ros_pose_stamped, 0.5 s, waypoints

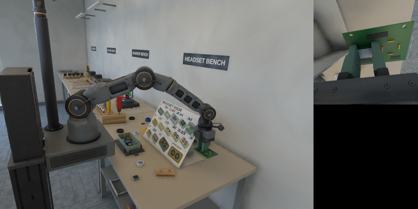R 577 -285 144, 1 0 -100, 1 -100 0, 23. Base. Camera -72 -869 610, 50 81 -29, 86 -51 5
pose: {position: {x: 0.5773, y: -0.2846, z: 0.1441}, orientation: {x: 1.000, y: 0.004, z: 0.005, w: 0.002}}
gripper: {position: 0.0229}
base: {forward: 0.0000, left: 0.0000, turn_left: 0.000}

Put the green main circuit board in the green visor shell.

pose: {position: {x: 0.4075, y: -0.2090, z: 0.1441}, orientation: {x: 1.000, y: 0.008, z: 0.002, w: -0.002}}
gripper: {position: 0.0173}
base: {forward: 0.0001, left: 0.0000, turn_left: 0.000}
